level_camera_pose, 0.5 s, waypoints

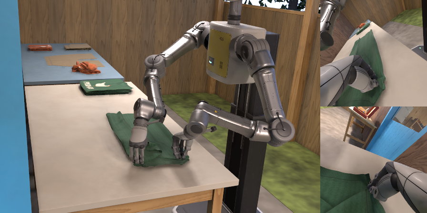R -47 731 1432, 0 100 -2, -17 -2 -98, 0, tips 18 47 132, 26 52 135, 7 50 135, -11 51 131. L 138 729 1499, -1 100 2, 50 2 -86, 0, tips 18 -47 134, 21 -61 135, 7 -58 135, -11 -53 132. Base. Camera 749, 2 32 95, 100 -5 0
R488683608500600498483498402000t500500500i500500500m500500500r500500500 L535682625499600502550502414000t500500500i500500500m500500500r500500500 B500500500

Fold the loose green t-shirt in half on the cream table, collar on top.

R486675611500600499482499402000t503529484i493478489m498490494 L533675628499600502551503414000t505463479i500523490m499512494
